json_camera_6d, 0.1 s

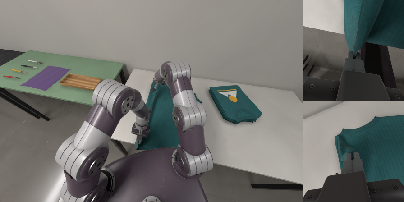R 72 -158 904, 10 -2 99, 95 31 -9, 4. L -77 248 673, -16 85 51, 96 24 -10, 3. Base. Camera 1561, 0 -61 -79
{"right": {"position": [0.072, -0.158, 0.904], "rotation": [0.309, -0.950, -0.051, 0.946, 0.313, -0.088], "gripper": 0.004}, "left": {"position": [-0.077, 0.248, 0.673], "rotation": [0.208, -0.474, 0.856, 0.965, 0.243, -0.100], "gripper": 0.003}, "base": [0.000, 0.000, 0.000]}

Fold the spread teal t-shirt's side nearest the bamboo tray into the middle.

{"right": {"position": [0.091, -0.145, 0.914], "rotation": [0.358, -0.933, -0.048, 0.926, 0.361, -0.108], "gripper": 0.006}, "left": {"position": [-0.070, 0.253, 0.678], "rotation": [0.208, -0.474, 0.856, 0.965, 0.245, -0.099], "gripper": 0.002}, "base": [0.000, 0.000, 0.000]}
